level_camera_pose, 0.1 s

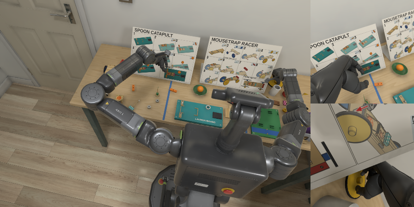R 834 1003 865, 44 90 3, -5 0 100, 19, tips 15 23 124, 15 71 125, 6 44 74, -10 40 66, -22 39 60. L 77 815 787, 40 91 -8, -20 0 -98, 12, tips 16 -28 124, 15 -66 125, 7 -44 74, -10 -40 66, -21 -39 60. Base. Camera 1023, 2 83 56, 100 -2 0
R708751466544590503495500600019t500500500i500500500m500500500r500500500l500500500 L519704447540591492480500402012t500500500i500500500m500500500r500500500l500500500 B500500500

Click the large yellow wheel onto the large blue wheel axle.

R708751466544590503495500600015t500504500i500496500r500500499 L519704447540591492480500402011i500501500m500500499
